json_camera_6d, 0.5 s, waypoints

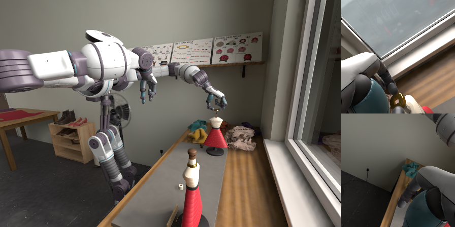R -135 -84 910, -13 94 31, 42 -23 88, 31, tips 22 22 154, 21 94 155, 9 54 92. L 311 -20 1057, 6 97 24, -92 -4 39, 14, tips 24 -33 134, 26 -80 135, 9 -56 78. Base. Camera 1378, -4 -97 -25
{"right": {"position": [-0.135, -0.084, 0.910], "rotation": [-0.900, -0.245, 0.362, 0.417, -0.234, 0.878], "gripper": 0.031, "thumb": [0.022, 0.022, 0.154], "index": [0.021, 0.094, 0.155], "middle": [0.009, 0.054, 0.092]}, "left": {"position": [0.311, -0.020, 1.057], "rotation": [-0.388, 0.241, -0.889, -0.920, -0.042, 0.390], "gripper": 0.014, "thumb": [0.024, -0.033, 0.134], "index": [0.026, -0.080, 0.135], "middle": [0.009, -0.056, 0.078]}, "base": [0.000, 0.000, 0.000]}

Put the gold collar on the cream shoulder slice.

{"right": {"position": [-0.135, -0.084, 0.910], "rotation": [-0.898, -0.244, 0.366, 0.420, -0.224, 0.880], "gripper": 0.031, "thumb": [0.022, 0.023, 0.154], "index": [0.021, 0.093, 0.155], "middle": [0.009, 0.054, 0.092]}, "left": {"position": [0.312, -0.001, 1.062], "rotation": [-0.387, 0.242, -0.890, -0.920, -0.042, 0.389], "gripper": 0.000, "thumb": [0.024, -0.036, 0.132], "index": [0.027, -0.075, 0.133], "middle": [0.009, -0.056, 0.078]}, "base": [0.000, 0.000, 0.000]}
